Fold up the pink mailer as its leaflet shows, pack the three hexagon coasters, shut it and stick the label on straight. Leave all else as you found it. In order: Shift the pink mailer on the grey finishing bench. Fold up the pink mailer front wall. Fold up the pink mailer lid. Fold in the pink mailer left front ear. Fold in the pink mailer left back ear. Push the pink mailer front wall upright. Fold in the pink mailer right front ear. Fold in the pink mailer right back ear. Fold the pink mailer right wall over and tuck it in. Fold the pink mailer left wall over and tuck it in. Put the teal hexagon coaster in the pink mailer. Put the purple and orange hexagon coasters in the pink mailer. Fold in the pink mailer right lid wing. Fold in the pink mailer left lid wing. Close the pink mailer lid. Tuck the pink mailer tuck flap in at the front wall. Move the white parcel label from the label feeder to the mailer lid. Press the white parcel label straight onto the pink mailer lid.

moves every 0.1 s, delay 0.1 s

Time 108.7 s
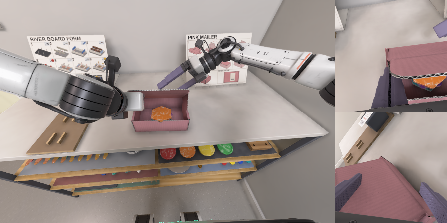C546 R493579357421561496549566558126e593535300 L463578336497570571600498506002e405489273

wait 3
L500501500500500500540
R500500500 L500501500500500500540
L500501500500500500540
L500501500500500500540
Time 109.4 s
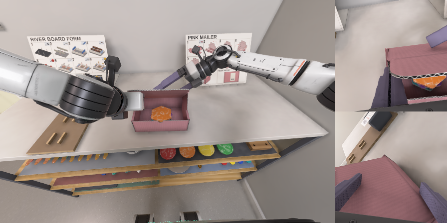C546 R492580355420560497548567557126e594535300 L463578336497570571600499506002e405489274

L500500500500500500540
L500500500500500500540
L500499500500500500530
hold
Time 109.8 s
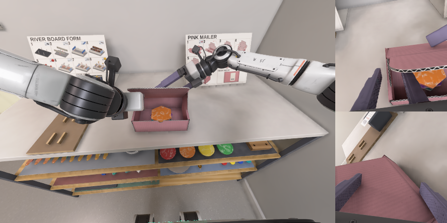C546 R492580355420560497548567557126e594535300 L463579336497571571600499506042e405489274

hold
R500501499
hold
hold
hold
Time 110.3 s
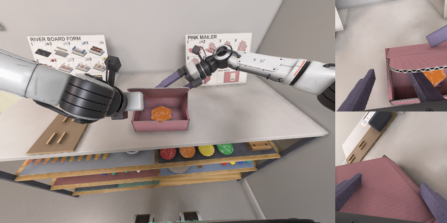C546 R492580355420560497548567556126e594535300 L463578336497571571600499506070e405489273

hold
L497493494
L491479481
L479474476497500500500e467496467
L462483487491501501500e446519467
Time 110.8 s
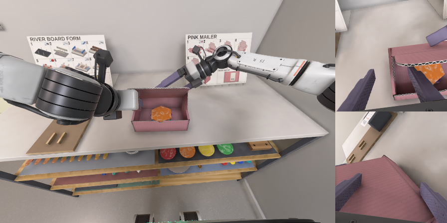C546 R492580355420560497548567556126e594535300 L459571329497572570600499506070e397487265

L459491496485501501500e449530475
L475490497483500500500
L494485495483500500500
L501483493482500500500
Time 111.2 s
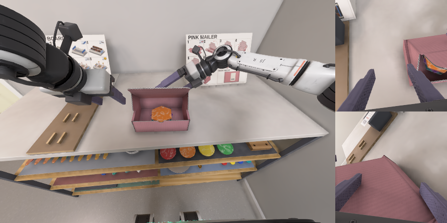C546 R492580355420560497548567556126e594535300 L448567327498584554600499505070e384495257

L500485491482500500500
L501486488483500499500
R500500500 L505487482483500499500
L509489476483500500500
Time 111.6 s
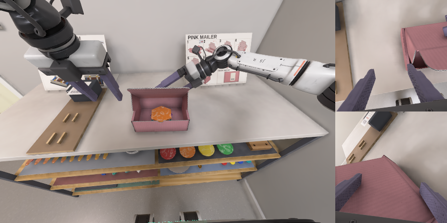C546 R492580355420560497548567556126e594535300 L449559321499597526600499505070e388492260

L516491475483500500500
L524492478483500499500e524490516
L533494485484500499500e532490521
L542497494487500500500
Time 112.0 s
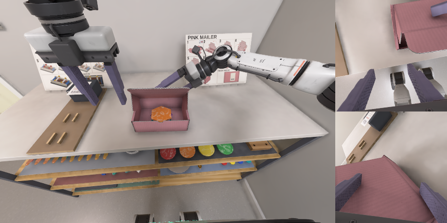C546 R492580355420560497548567557126e594535300 L459555312501600501600499505070e398488268

L548498501489500500500
L550499503489500500500
L549499504490500499500e551502523
L549499504490500499500e552504519
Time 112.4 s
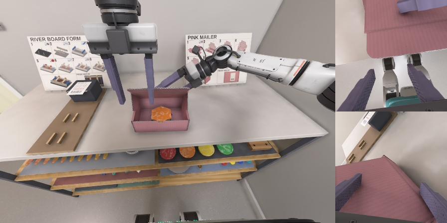C546 R492580355420560497548567556126e594535300 L481554313500599483600500504070e420488280

L540498503492500499500
L520499501
hold
L499500500
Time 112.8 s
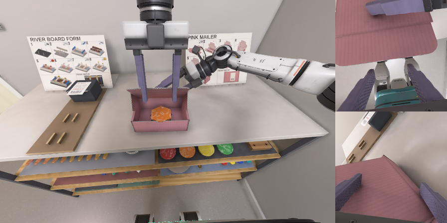C546 R492580355420560497548567556126e594535300 L491554314501597476600500504070e431490284

hold
L500499505499500500500
R500500499 L499496513498499500500
L499495517497499500500
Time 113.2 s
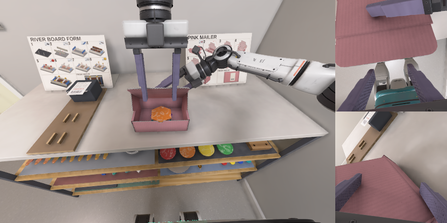C546 R492580355420560497548567556126e594535300 L491553317502597475600500505070e433492285

L499497516498500500500
L499504508
R499501499 L500514498
L500524492
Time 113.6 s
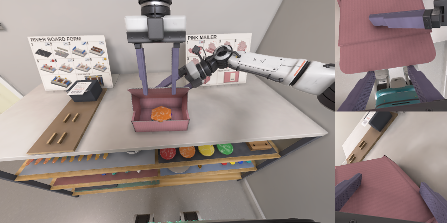C546 R492580355420560497548567556126e594535300 L491553320502596473600500505070e435494288

L500527491
L500528492
L500526493
L500529499501500500500
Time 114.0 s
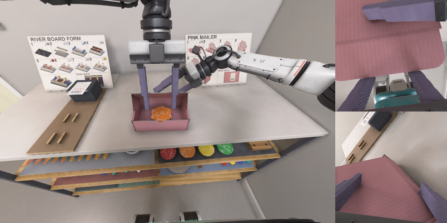C546 R492580355420560498548566557127e594536300 L491565315501596473600500504070e431496289

L500531506503500500500e498505503
L499531512505499500500
L498527518506499500500
L498524523507499501500
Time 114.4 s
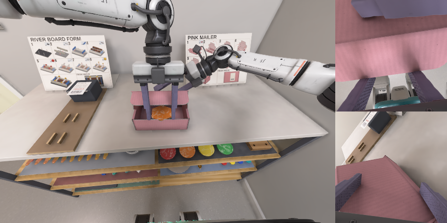C546 R492579357419559499548567556127e594535300 L491577317501598478600499504070e429498290

L498520526509499501500
L499514524508499500500
L499505514
L499499506502499500500
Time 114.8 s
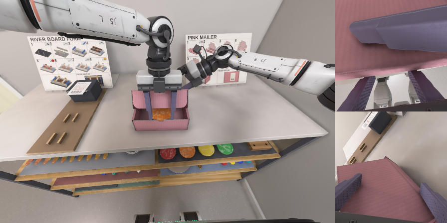C546 R492579356419559498548568555126e594535300 L491584324501599487600500504070e431500291

hold
hold
hold
R499509494506494498500 L501505504503500500500
R499514492512490498500 L501512504506500500500
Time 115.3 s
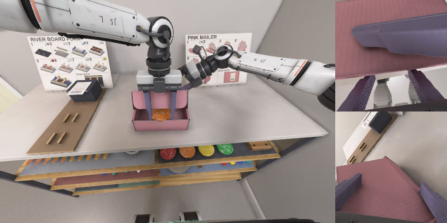C546 R492579355419559498548568556126e594535300 L491584324500599488600500504070e431500291

R498517490514488497500 L501508502508500500500
R498518490513489495500 L501500497508500500500
R499517491511491493500 L501492483510500500500
R500515494508493492500 L500489473511500500500
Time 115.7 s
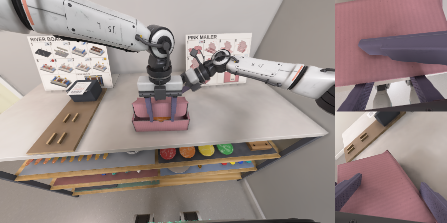C546 R491585352422562497540554574126e595537299 L491588323500600499600500505070e429494287

R500516496506494492500 L500490475508500500500
R500517497505496493500 L500494484504500500500
R501518498503497494500 L501498493
R501516499503497495500
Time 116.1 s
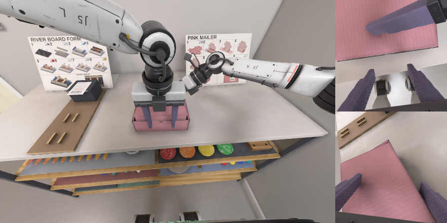C546 R491591350429570497539544581126e592536301 L492584314500600510600499505070e427488282

R500511499502498496500 L500500499
R500505500
hold
hold
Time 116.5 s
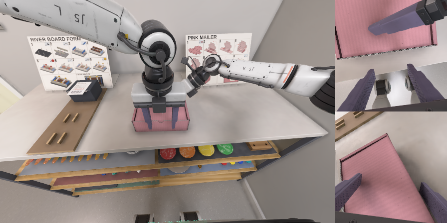C546 R491594350431572497539541582126e591536301 L492584313500600509600500505070e427488282

R503490506502499495500 L494478507500500500460e494493492
R506477510503498490500 L487458512500499499500
R506469506504498487500 L477459514502497495500
R504474498503498484500 L468472515504494492500
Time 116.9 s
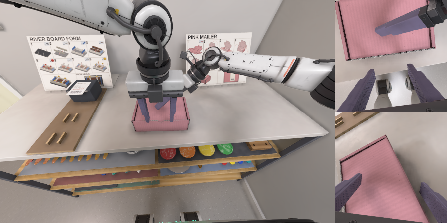C546 R492587353438579497541535584126e587528302 L488572317502599510600498506068e419485276

R501481494501500483500e477465501 L462487514506491489500
R499487493500503484500 L459498512506490487500
R498493492499506485500 L459502512507490486500
R497499492498508485500 L459503512507490486500
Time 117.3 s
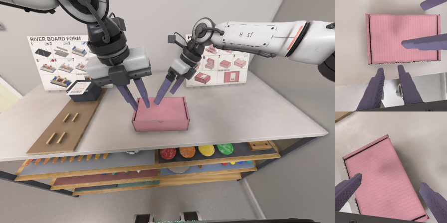C546 R493580350459591500550523584126e577515302 L471567323518596520596479518030e395489266

R496501492498509486500 L459502512506490486500e447534471
R495502491498509487500 L459502512506489486500e450541470
R495502491498509487500 L458502512507489487500e455548468
R495501491498509486500 L458501512507489487500e462549465
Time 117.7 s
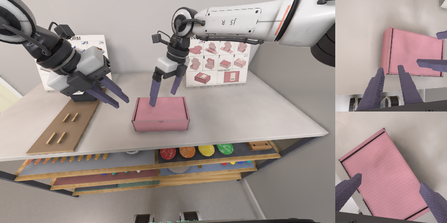C546 R491580346479598501565513575126e564508302 L452568328534588534585456529030e372508251

R495502491498509486500 L458501513507489486500e470548463
R496502491498512488500 L457501513507490486500e477546462
R498501494498524492500 L457501512506490487500e484542465
R499500498499536497500 L457501512506489487500
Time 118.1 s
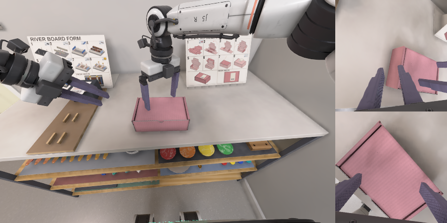C546 R490581343497600500576502564126e553506301 L436568332544576548570438535030e363523239

R500500500500542500500 L457501513507489486500
R500500500500540501500 L457500513507489486500
R500500500500524500500 L456500512507489486500
R500500500500508500500 L456500512507490486500
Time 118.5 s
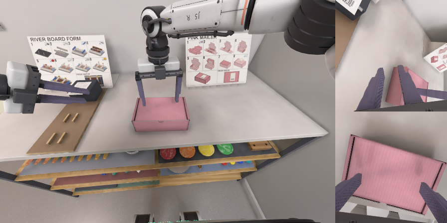C546 R489581342500600500600500507126e550503299 L414569338550558565546419537030e361540221

L456500513507490486500
L456500513506489486500
L455500512506489486500
L455500511507489487500
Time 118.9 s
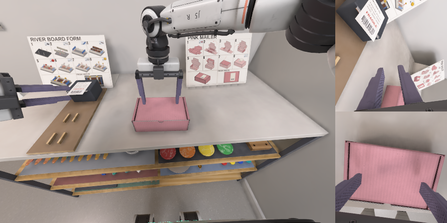C546 R489581342500600500600500504126e550503299 L394569343549540578521408534030e361545215

L455500511507489487500e500501498
L458500511507490487500e499495502
L474500507504494492500
L491499503
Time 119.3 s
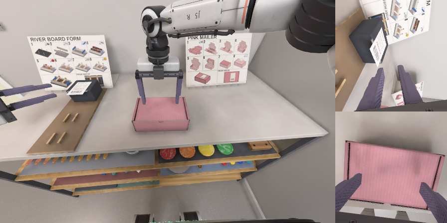C546 R489581342500600500600500504126e550503299 L375569348543523588498403526030e361544215

hold
hold
hold
hold
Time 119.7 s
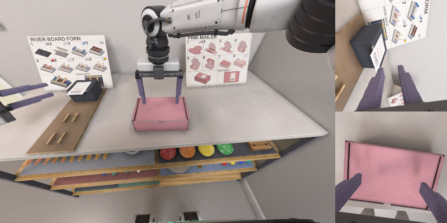C546 R489581342500600500600500504126e550503299 L374569348542522588498403525030e361544216

R500514500 L506517506
R500526500 L510534513
R500524501 L511537518
R500514500 L510529519e500489530
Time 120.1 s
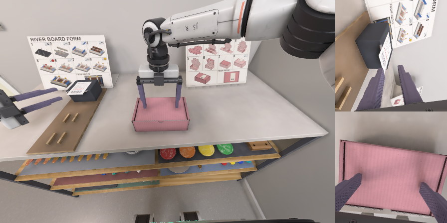C546 R489588342500600500600500504126e550505300 L377578352542522588497403525030e361542220

R500507499e498500500 L509518519e501496526
L508510520
R500507499 L509508522
L508506520
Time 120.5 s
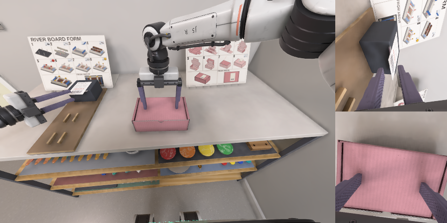C546 R489589343500600501600500504126e550505301 L382585362543522588498403525030e361539235

L504502511
hold
hold
L500501501
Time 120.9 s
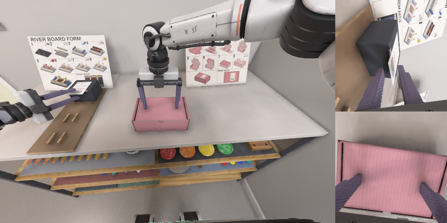C546 R489588343500600501600500504126e550505301 L383586364542522588498403525030e362539237

L500501501
L500501501500500500470
hold
hold
hold
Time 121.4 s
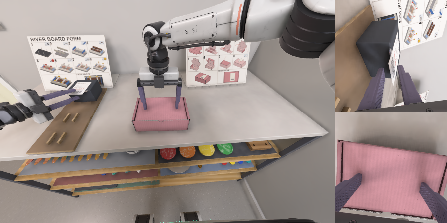C546 R489588343500600501600500504126e550505301 L383586364542522588498403525008e362539238

hold
hold
R500507499498506500500
R500507499498519500500 L499508500
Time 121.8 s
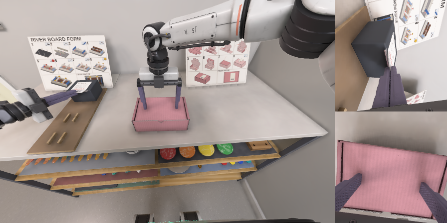C546 R489589343500600501600500501126e549505301 L383584365542520588498403523000e361539238

R500507500499527500500 L500505498
R500507500499529500500 L500499496495499499500
R501507499499529501500 L501491492493500499500
R501507498499529501500 L501484487490500499500
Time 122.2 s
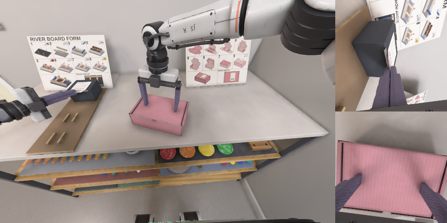C546 R489588343500600501593500462126e548503299 L383582363543524587497404528000e361538234

R500507498498528501500 L501478487488500499500
R500507499499526501500 L501471489489500499500
R501507499499525501500 L501467489491500499500
R500507499499518501500 L499477493494500500500
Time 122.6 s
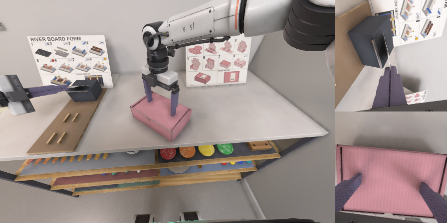C546 R489588343500600501573500431126e547502298 L384569357543536583496409542000e360538227

R500507500499509501500 L499493498497499500500
hold
L500501501
hold
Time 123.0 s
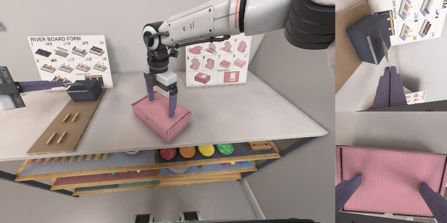C546 R489588343500600500568500427126e547502298 L383567356542538582495411544000e360538226

hold
hold
L499501502
hold
hold
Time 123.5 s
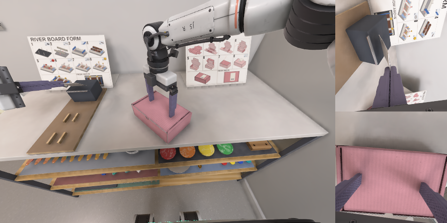C546 R489588343500600500568500427126e547502298 L383567357542538582495410544000e360537227

R502486500 L523501502499506501500
R507467500500502500500 L547501502499511502500
R525465501501500499500 L556499501499512502500
R543478500502497498500e532479489 L555499498499512502500
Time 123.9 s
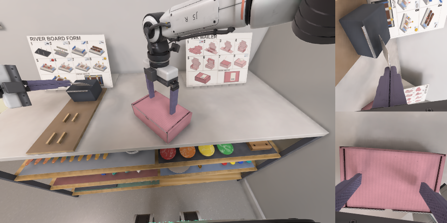C546 R491582342500600500568500426126e548499296 L393567357549540578500411545000e361535229

R551487501502496498500e541484491 L554499496499512502500
R549489501502496498500e543493493 L554499493499512501500
R538491501502497498500e532497494 L553500489500512500500
R525494501501498498500 L552500486500512500500
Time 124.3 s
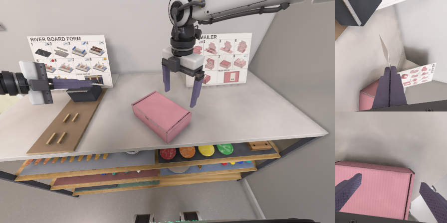C546 R513573343503600504572501430126e568492292 L421567355562543566512412546000e362530239

R512497500 L551499485500512500500
L552500484500512500500
L552500484500512500500
L551500483500513500500
